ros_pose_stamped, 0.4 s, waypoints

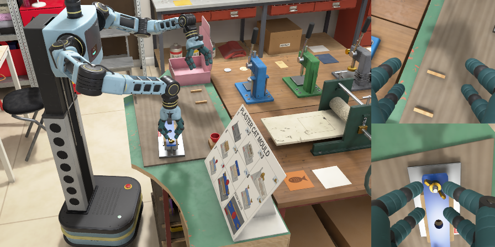R 486 -300 969, 0 0 -100, -100 -10 0, 21, tips 19 -19 131, 19 19 131, -19 21 131, -19 -18 131. L 583 144 1069, 32 -48 -82, -83 -56 0, 75, tips 19 46 131, 19 -45 131, -19 -45 131, -19 45 131. Base. Camera 674 -1583 1903, -8 82 -57, 100 8 -2
right_pose: {position: {x: 0.4858, y: -0.3002, z: 0.9687}, orientation: {x: 0.741, y: -0.672, z: 0.002, w: 0.001}}
right_gripper: {position: 0.0211}
right_thumb: {thumb_x: 0.0190, thumb_y: -0.0188, thumb_z: 0.1307}
right_index: {index_x: 0.0186, index_y: 0.0185, index_z: 0.1309}
right_middle: {middle_x: -0.0186, middle_y: 0.0208, middle_z: 0.1311}
right_ring: {ring_x: -0.0186, ring_y: -0.0184, ring_z: 0.1309}
left_pose: {position: {x: 0.5831, y: 0.1443, z: 1.0686}, orientation: {x: 0.842, y: -0.447, z: 0.266, w: 0.142}}
left_gripper: {position: 0.0748}
left_thumb: {thumb_x: 0.0186, thumb_y: 0.0456, thumb_z: 0.1313}
left_index: {index_x: 0.0186, index_y: -0.0454, index_z: 0.1313}
left_middle: {middle_x: -0.0186, middle_y: -0.0452, middle_z: 0.1313}
left_ring: {ring_x: -0.0186, ring_y: 0.0452, ring_z: 0.1312}
base: {forward: 0.0000, left: 0.0000, turn_left: 0.000}

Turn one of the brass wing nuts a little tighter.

right_pose: {position: {x: 0.4672, y: -0.2107, z: 0.9928}, orientation: {x: 0.898, y: -0.441, z: 0.000, w: 0.001}}
right_gripper: {position: 0.0214}
right_thumb: {thumb_x: 0.0190, thumb_y: -0.0187, thumb_z: 0.1308}
right_index: {index_x: 0.0186, index_y: 0.0189, index_z: 0.1308}
right_middle: {middle_x: -0.0186, middle_y: 0.0191, middle_z: 0.1313}
right_ring: {ring_x: -0.0186, ring_y: -0.0181, ring_z: 0.1311}
left_pose: {position: {x: 0.5831, y: 0.1444, z: 1.0686}, orientation: {x: 0.842, y: -0.447, z: 0.266, w: 0.142}}
left_thumb: {thumb_x: 0.0186, thumb_y: 0.0458, thumb_z: 0.1312}
left_index: {index_x: 0.0186, index_y: -0.0452, index_z: 0.1311}
left_middle: {middle_x: -0.0186, middle_y: -0.0456, middle_z: 0.1313}
left_ring: {ring_x: -0.0186, ring_y: 0.0454, ring_z: 0.1311}
base: {forward: 0.0001, left: 0.0000, turn_left: 0.000}
